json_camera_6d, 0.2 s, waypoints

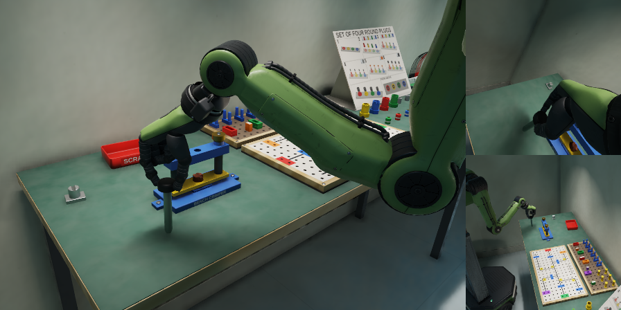R -111 43 613, -2 90 43, -93 -18 33, 14, tips 15 26 124, 16 65 125, 6 45 63, -10 43 56. Base. Camera 1174, 2 -91 -42
{"arm": {"position": [-0.111, 0.043, 0.613], "rotation": [-0.376, 0.387, -0.842, -0.926, -0.180, 0.331], "gripper": 0.014, "thumb": [0.015, 0.026, 0.124], "index": [0.016, 0.065, 0.125], "middle": [0.006, 0.045, 0.063], "ring": [-0.010, 0.043, 0.056]}, "base": [0.000, 0.000, 0.000]}

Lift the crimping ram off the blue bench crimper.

{"arm": {"position": [-0.113, 0.047, 0.610], "rotation": [-0.363, 0.383, -0.850, -0.931, -0.176, 0.319], "gripper": 0.000, "thumb": [0.016, 0.039, 0.121], "index": [0.017, 0.052, 0.122], "middle": [0.006, 0.045, 0.063], "ring": [-0.010, 0.042, 0.056]}, "base": [0.000, 0.000, 0.000]}
